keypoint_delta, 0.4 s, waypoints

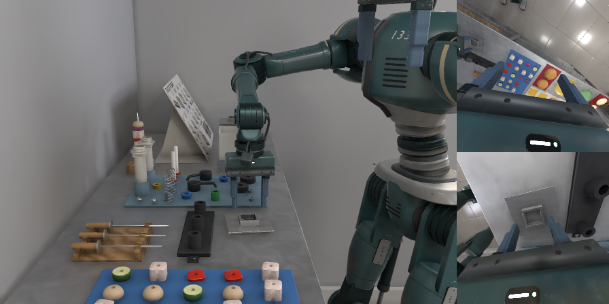R 48 411 1013, 0 100 0, -99 0 -11, 59. L 234 47 684, 0 100 0, 28 0 -96, 110. Base. Camera 1341, 0 27 96, 100 0 0

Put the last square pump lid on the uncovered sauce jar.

R499537497499500502499499502 L500500500 B500500500
